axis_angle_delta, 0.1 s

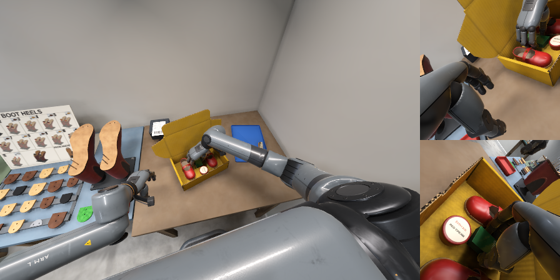R 515 -73 29, 13 2 -99, -13 99 0, 31, tips 17 21 124, 25 69 125, 6 68 124, -14 67 121. L 390 155 138, 0 1 -100, -98 21 0, 62, tips 17 -8 123, 27 -86 124, 6 -86 125, -16 -87 121. Base. Head -17 52. Camera 121 -23 713, 59 -18 -78, -30 -95 0

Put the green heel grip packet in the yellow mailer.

right position: 0.0 0.0 -0.7; rotation: -0.13 -0.65 -0.75 0.1; gripper: 1.6; thumb: 0.1 1.8 -0.4; index: -0.1 -0.8 -0.2; middle: 0.0 -0.5 -0.2; ring: 0.0 -0.4 -0.1
left position: 0.1 0.0 0.0; thumb: 0.0 0.0 0.0; index: 0.0 0.0 0.0; middle: 0.0 0.0 0.0; ring: 0.0 0.0 0.0
head: 0.2 -0.1
